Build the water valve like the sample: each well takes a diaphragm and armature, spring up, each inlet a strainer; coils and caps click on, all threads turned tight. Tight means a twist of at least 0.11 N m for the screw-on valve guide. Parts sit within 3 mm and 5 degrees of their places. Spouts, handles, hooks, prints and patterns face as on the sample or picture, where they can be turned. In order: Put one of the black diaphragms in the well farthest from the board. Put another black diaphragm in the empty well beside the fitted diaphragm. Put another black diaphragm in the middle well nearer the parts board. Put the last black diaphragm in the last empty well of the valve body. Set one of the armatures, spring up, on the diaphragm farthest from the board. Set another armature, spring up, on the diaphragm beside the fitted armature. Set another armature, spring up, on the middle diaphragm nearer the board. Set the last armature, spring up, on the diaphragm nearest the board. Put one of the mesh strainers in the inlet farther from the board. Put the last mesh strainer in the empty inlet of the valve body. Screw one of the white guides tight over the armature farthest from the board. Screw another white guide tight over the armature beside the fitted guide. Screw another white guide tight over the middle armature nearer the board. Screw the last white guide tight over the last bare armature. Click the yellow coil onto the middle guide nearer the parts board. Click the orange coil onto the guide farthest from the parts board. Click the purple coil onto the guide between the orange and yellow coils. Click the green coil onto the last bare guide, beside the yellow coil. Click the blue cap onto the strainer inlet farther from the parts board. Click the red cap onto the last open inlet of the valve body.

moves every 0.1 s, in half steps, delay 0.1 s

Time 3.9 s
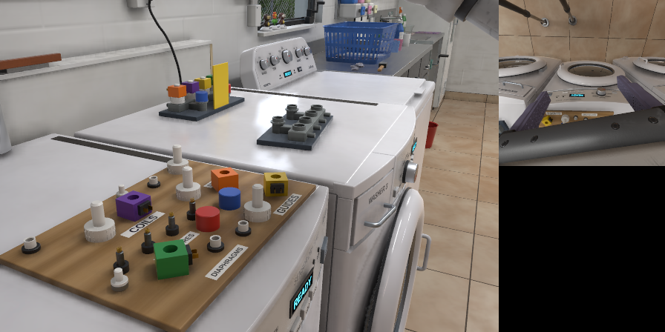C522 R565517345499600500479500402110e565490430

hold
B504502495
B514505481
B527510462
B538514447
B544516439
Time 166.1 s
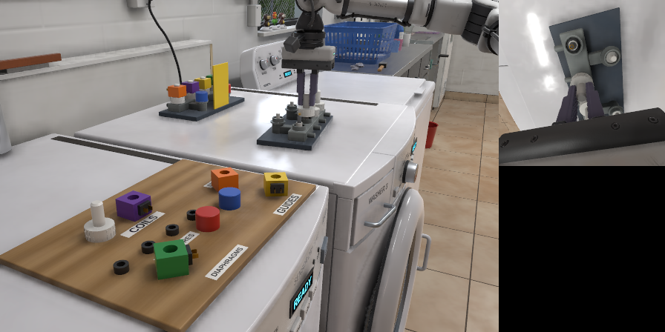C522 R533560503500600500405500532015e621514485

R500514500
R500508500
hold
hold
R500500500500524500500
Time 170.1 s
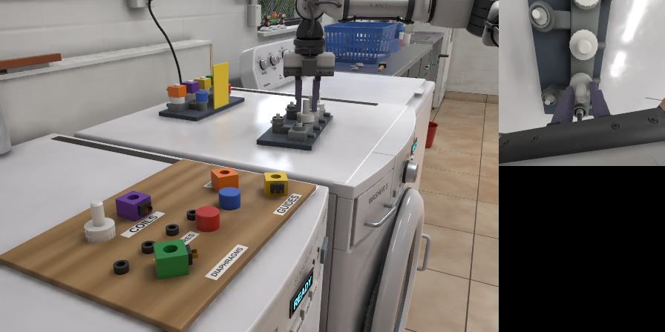C522 R533563502500600500600500505025e622509483

R500500500500384500500
R500500500500384500500
R500500500500386500500
R500500500499386499500
R500500500500386500500
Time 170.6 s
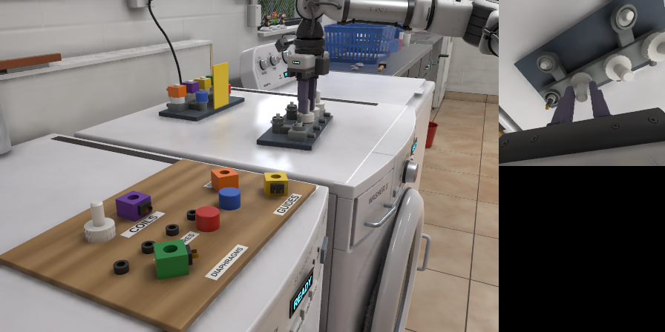C522 R533563502500600500548500588025e622514485

R500500500500386500500
R500500500499386501500e498522504
R500500500499386501500
R500502500500386500500
R499500501500384500500
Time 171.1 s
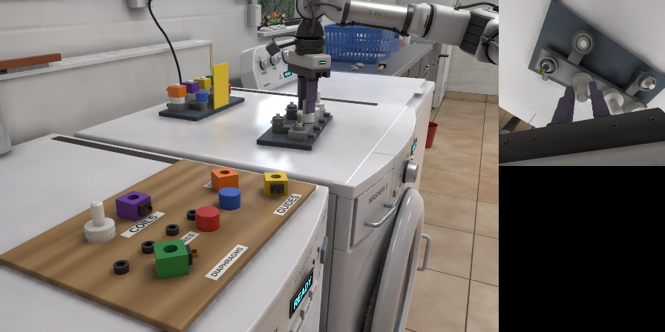C522 R534563502500600500450500587025e622519486

R500500500500384500500
R500500500500390500500e499488499
R500500500500408500500
R500498500500430500482
R500500500500456500500
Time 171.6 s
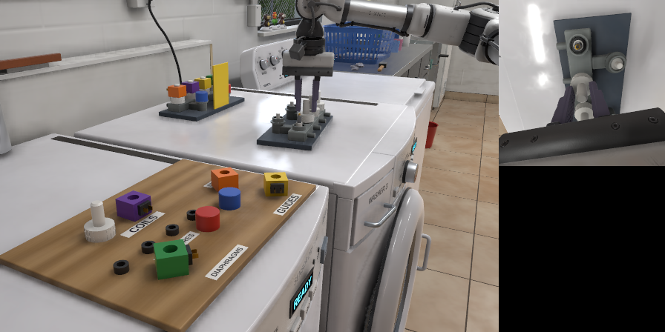C522 R533563502500600500401500512025e621519486

R500500500500476500500
hold
hold
hold
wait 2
R500500500499522499500
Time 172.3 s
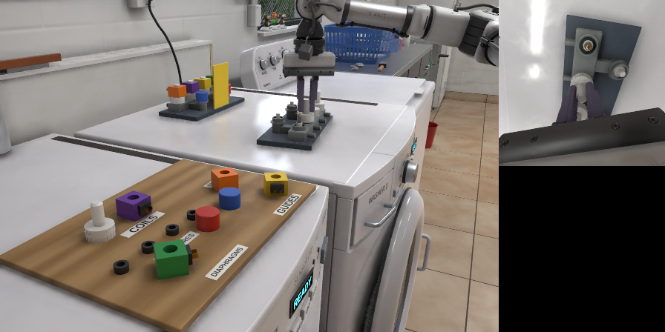C522 R533563503500600500400500497015e621520486

R500500500499550499500
R500500500500580500500
R500500500500600500500
R500500500500612500500
R500500500500614500500
